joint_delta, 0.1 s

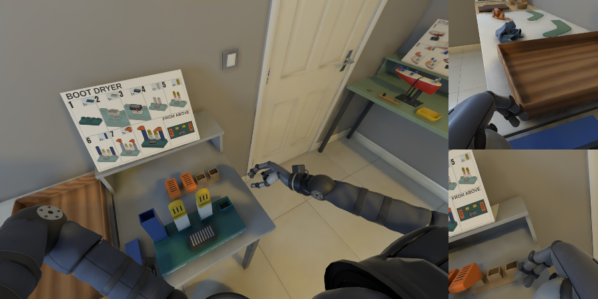R joints -17 63 -15 116 54 -12 64, 452 -249 191, 22 78 -58, 96 -28 0, 28, tips 15 25 125, 24 68 126, 6 68 125, -10 40 66, -22 39 60. L joints 66 9 -141 118 49 -109 -116, 293 189 79, 57 7 -82, 14 -99 1, 63, tips 15 -8 124, 24 -86 125, 6 -86 125, -10 -40 66, -22 -39 60. Torso joints 838. Base. Camera 126 -26 750, 65 -23 -73, -33 -94 0

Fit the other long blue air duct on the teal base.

R501500499500500500500501t500500500i499500500m500499500r500500500l501500499 L460525507482456488483500t500500500i500500500m500500500r500500500l500500500 B500500500
